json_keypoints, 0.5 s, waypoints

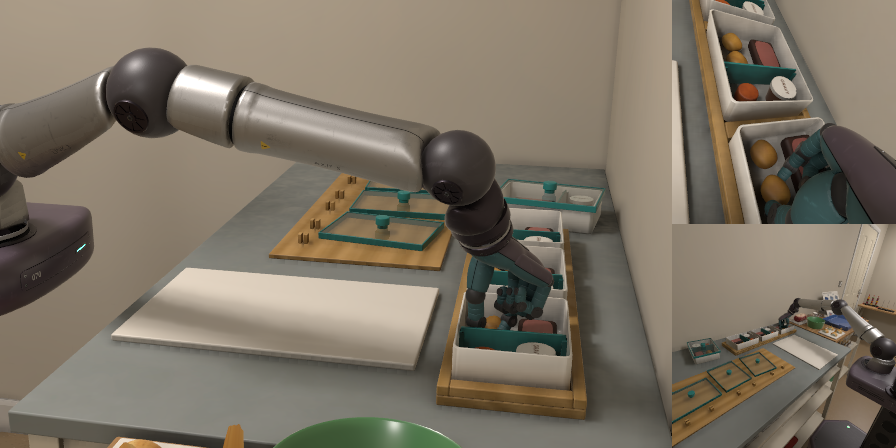R 757 -53 892, -12 0 -99, 68 73 -8, 12, tips 15 28 124, 15 65 125, 6 44 67, -10 42 60, -22 41 55. Base. Camera 793 -1044 1322, -21 93 -30, 98 22 0
{"arm": {"points": [771.6, -53.1, 1010.8, 746.0, -65.0, 893.0, 767.7, -41.6, 890.3], "thumb": [15.1, 27.6, 124.3], "index": [15.1, 65.2, 125.4], "middle": [6.0, 43.9, 67.3], "ring": [-10.3, 41.5, 60.1], "little": [-21.6, 40.5, 54.7]}, "base": [0.0, 0.0, 0.000]}

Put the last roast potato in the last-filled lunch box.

{"arm": {"points": [771.5, -49.4, 1004.3, 747.2, -61.1, 886.5, 766.6, -40.2, 883.9], "thumb": [15.1, 28.6, 124.3], "index": [15.0, 64.2, 125.4], "middle": [5.9, 44.0, 67.3], "ring": [-10.5, 41.8, 59.9], "little": [-21.2, 40.5, 54.6]}, "base": [0.0, 0.2, 0.000]}
